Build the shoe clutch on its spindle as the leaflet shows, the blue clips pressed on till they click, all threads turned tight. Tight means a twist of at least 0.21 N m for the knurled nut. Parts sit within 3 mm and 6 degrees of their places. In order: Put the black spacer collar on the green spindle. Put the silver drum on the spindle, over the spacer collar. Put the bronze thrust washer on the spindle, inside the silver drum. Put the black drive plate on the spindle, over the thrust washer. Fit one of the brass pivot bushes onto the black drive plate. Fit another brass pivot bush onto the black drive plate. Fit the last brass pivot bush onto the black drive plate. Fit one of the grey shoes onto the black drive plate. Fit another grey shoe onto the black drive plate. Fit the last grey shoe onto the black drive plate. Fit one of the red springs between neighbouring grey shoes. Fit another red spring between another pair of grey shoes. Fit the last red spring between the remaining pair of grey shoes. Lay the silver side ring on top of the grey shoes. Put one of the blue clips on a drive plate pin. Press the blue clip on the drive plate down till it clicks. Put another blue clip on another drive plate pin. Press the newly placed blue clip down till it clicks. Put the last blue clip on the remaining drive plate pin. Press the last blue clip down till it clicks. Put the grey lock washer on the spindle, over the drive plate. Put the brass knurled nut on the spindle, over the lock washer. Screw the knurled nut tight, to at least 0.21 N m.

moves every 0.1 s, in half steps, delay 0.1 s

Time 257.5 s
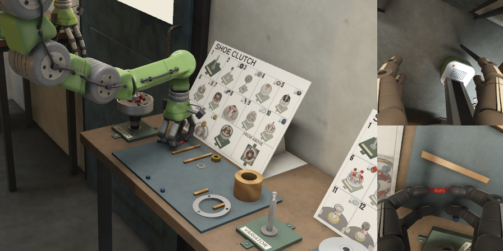C525 R500687615500600500446500416029t519478630i518522630m482515628r482485628e448617559 L399646706500600500581500442126t518574647i518426647m482426647r482574647e372606637

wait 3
R499500498
R499498498
R499492498
R499480498
R496456499
R487432503500496500500
R463412514500486500500
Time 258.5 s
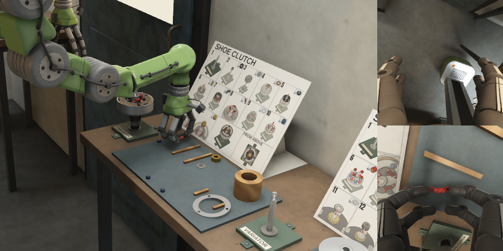C525 R499679616500600500447500415028t519477630i518522631m482515628r482485628e447615558 L399646706500600500581500442126t518574647i518426647m482426647r482574647e372606637

R439400524500478500500
R427396529500474500500
R422398532499472502500
R413412538498470501500
R401430543498468501500
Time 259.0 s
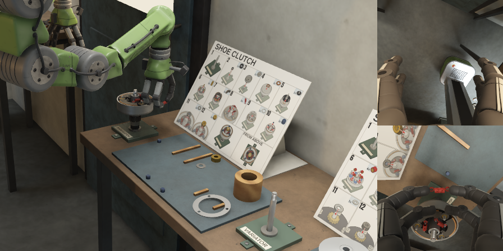C525 R483655623501600501465501406028t519477630i518522631m482515628r482485628e441610559 L399646706500600500581500442126t518574647i518426647m482426647r482574647e372606637

R389460548499470502500
R389488548499472502500
R416530533495480503500
R453558518491490504500
R484548506476496506500
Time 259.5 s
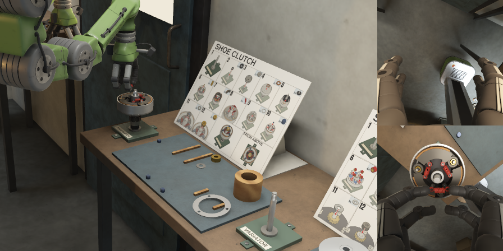C525 R457655634500600496488496401028t519477630i518522631m482515628r482485628e431607565 L399646706500600500581500442126t518574647i518426647m482426647r482574647e372606637

R498518501465498505500
R500500500474500503500
hold
hold
hold
